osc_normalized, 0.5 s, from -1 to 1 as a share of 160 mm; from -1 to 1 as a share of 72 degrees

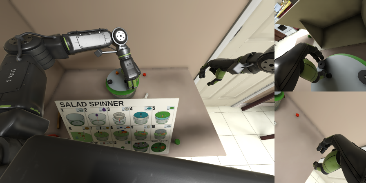R 453 -268 196, -1 0 -100, 90 45 -1, 33, tips 15 23 124, 24 71 125, 7 70 125, -10 40 66, -21 39 60. L 412 100 139, 1 0 -100, 80 61 1, 30, tips 14 -24 124, 24 -69 125, 6 -68 124, -10 -42 57, -22 -41 52. Base. Head 9 56. Camera 94 9 563, 55 8 -83, 15 -99 0

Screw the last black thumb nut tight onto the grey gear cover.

[-0.002, 0.001, 0.001, 0.000, 0.000, 0.000, 0.31, 0.000, 0.000, 0.000, 0.000, 0.000, 0.000, 0.000, 0.000, 0.000, 0.000, 0.000, 0.000, 0.000, 0.000, 0.000, 0.007, 0.000, 0.007, -0.005, -0.003, 0.743, 0.37, 0.001, -0.001, 0.006, 0.000, 0.000, 0.000, 0.000, 0.000, 0.006, 0.001, -0.001, 0.007, 0.004, 0.010, 0.012, 0.000, 0.000, 0.000, 0.000, 0.000]
